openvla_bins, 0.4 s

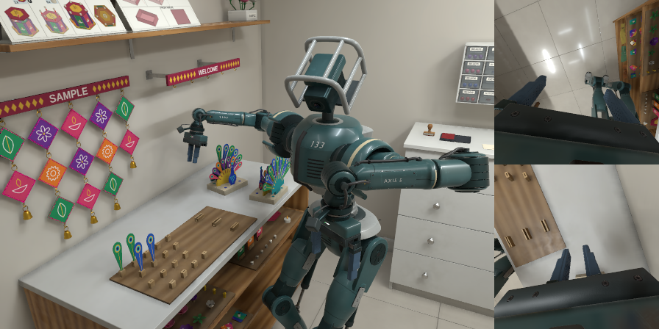R -252 -21 1804, -16 98 14, -77 -22 59, 24. L 200 223 911, 3 93 37, -51 -30 80, 110. Base. Camera 1632, -3 -93 -37

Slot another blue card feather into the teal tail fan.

112 166 64 138 123 118 57 128 128 128 128 128 128 255 128 128 128
